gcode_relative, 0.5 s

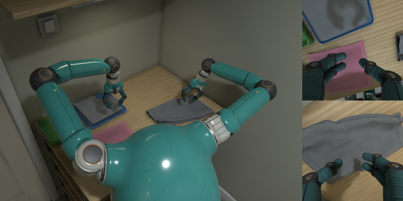R 460 -361 886, 8 27 -96, 15 95 28, 40, tips 0 -29 145, 12 28 147, -12 28 147. L 467 59 958, 0 0 -100, -8 -100 0, 26, tips 0 22 145, 12 -21 146, -12 -21 146. Base. Camera -436 239 1820, 68 -28 -67, -35 -94 4

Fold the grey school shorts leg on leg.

T1 G91 G1 X3.7 Y79.0 Z-8.8 A1.6 B1.5 C7.4 S39.9
